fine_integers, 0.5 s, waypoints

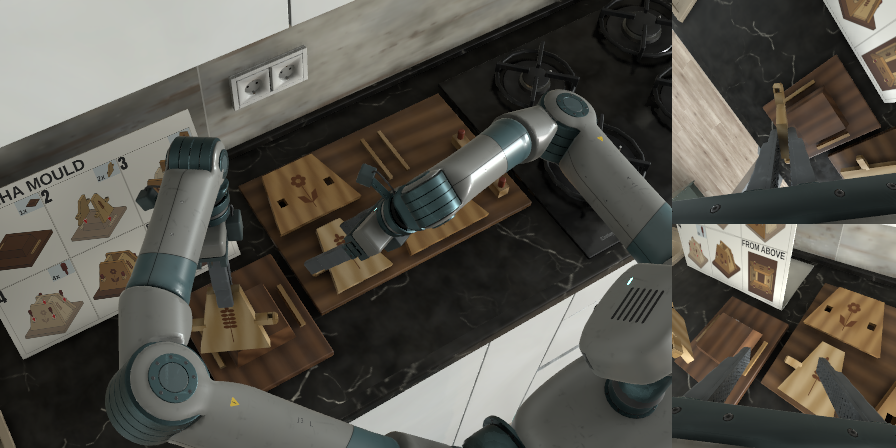R 555 154 131, 44 39 -81, 42 -88 -20, 100. L 529 363 196, -27 8 -96, 85 -44 -28, 13. Base. Camera -123 567 1430, 46 -29 -84, -51 -86 1
55496,15391,13064,-26674,-5124,-7624,9971,52948,36264,19613,-24890,-15228,2894,1270,0,0,0

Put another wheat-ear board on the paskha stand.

58475,12573,11250,-29090,-2685,-5849,9971,53589,36079,19265,-27412,-9616,1857,0,12,12,2
